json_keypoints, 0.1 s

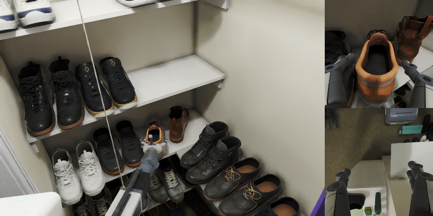R 644 -386 315, 0 0 -100, 0 100 0, 126, tips 0 -75 146, 12 74 147, -12 74 147. L 491 750 106, 44 83 -34, 88 -47 1, 103, tips 0 60 146, 12 -60 147, -12 -59 147. Camera 138 -193 1060, 32 74 -59, 89 -44 -6
{"right": {"points": [644.8, -386.0, 434.8, 644.5, -459.1, 314.9, 644.5, -313.0, 314.8], "thumb": [0.0, -74.9, 145.6], "index": [11.5, 73.6, 146.7], "middle": [-11.5, 73.6, 146.7]}, "left": {"points": [438.2, 650.1, 146.5, 545.4, 721.3, 106.2, 436.7, 778.6, 105.6], "thumb": [0.0, 60.4, 145.6], "index": [11.5, -59.8, 146.9], "middle": [-11.5, -59.3, 146.7]}}

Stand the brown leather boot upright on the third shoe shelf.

{"right": {"points": [644.7, -385.9, 434.8, 644.6, -459.0, 314.8, 644.6, -312.9, 314.8]}, "left": {"points": [436.2, 628.5, 186.0, 546.1, 697.1, 148.8, 439.6, 758.0, 148.9], "thumb": [0.0, 60.5, 145.6], "index": [11.5, -60.0, 146.8], "middle": [-11.5, -58.9, 146.8]}}
